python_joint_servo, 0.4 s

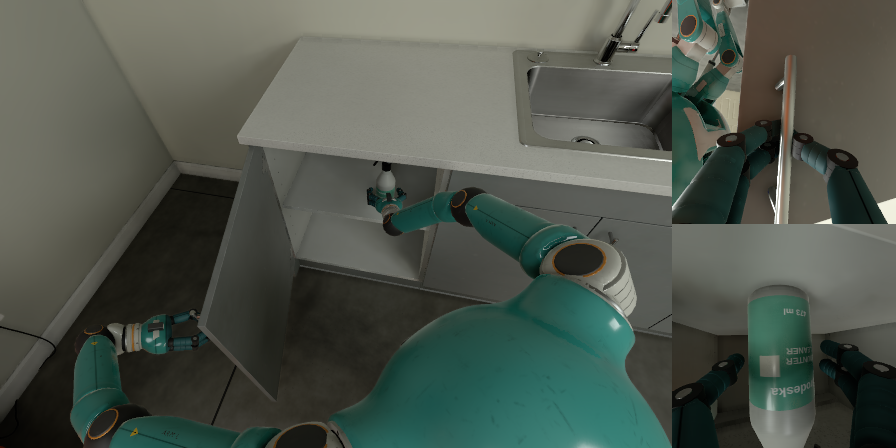R joints 87 35 -112 45 6 -51 48, 744 -353 596, 82 -44 -38, 47 88 -1, 83, tips 0 -53 145, 12 48 147, -12 48 147. L joints 72 66 -61 42 -27 101 -30, 504 331 753, -22 -90 -37, 97 -23 -2, 0, tips 0 6 144, 12 -2 144, -12 3 143. Torso joints 367. Camera 43 187 1558, 55 -26 -79, -51 -86 -7
right.servo_j([1.524, 0.619, -1.961, 0.789, 0.104, -0.897, 0.829])
right.gripper.move(0.083)
right.move_thumb(0.000, -0.053, 0.145)
right.move_index(0.012, 0.048, 0.147)
right.move_middle(-0.012, 0.048, 0.147)
left.servo_j([1.258, 1.144, -1.065, 0.738, -0.475, 1.758, -0.523])
left.gripper.move(0.000)
left.move_thumb(0.000, 0.006, 0.144)
left.move_index(0.012, -0.002, 0.144)
left.move_middle(-0.012, 0.003, 0.143)
torso.move(0.367)

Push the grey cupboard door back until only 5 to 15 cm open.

right.servo_j([1.529, 0.635, -1.961, 0.836, 0.100, -0.926, 0.833])
right.gripper.move(0.086)
right.move_thumb(0.000, -0.052, 0.145)
right.move_index(0.012, 0.051, 0.147)
right.move_middle(-0.012, 0.051, 0.147)
left.servo_j([1.253, 1.151, -1.062, 0.745, -0.473, 1.754, -0.526])
left.move_thumb(0.000, -0.016, 0.131)
left.move_index(0.012, 0.012, 0.137)
left.move_middle(-0.012, 0.011, 0.137)
